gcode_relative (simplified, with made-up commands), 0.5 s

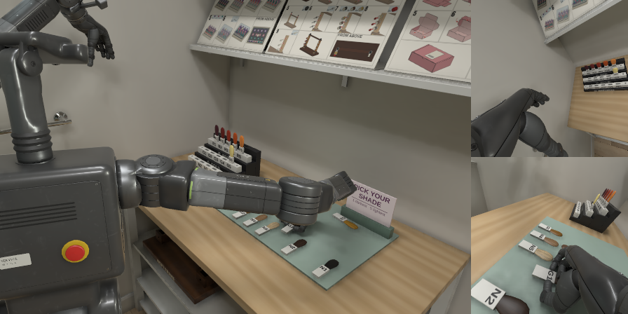R 139 -651 12, -13 32 -94, 91 41 2, 9, tips 18 30 106, 18 65 107, 6 43 70, -10 40 62, -21 40 56. L 510 -123 509, 7 -4 -100, -86 50 -8, 96, tips 15 12 123, 21 -106 124, 4 -106 125, -13 -107 122, -28 -104 102. Base. Camera -660 -179 650, 87 -30 -39, -31 -95 3

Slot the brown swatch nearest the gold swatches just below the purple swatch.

T1 G91 G1 X0.3 Y0.2 Z16.9 A0.0 B0.0 C0.0 S0.0
T1 M100 (index) 0.2 -1.9 -0.9
T1 M100 (middle) 0.0 0.1 -2.8
T1 M100 (ring) 0.1 0.9 -3.5
T1 M100 (little) -0.7 0.6 -2.9
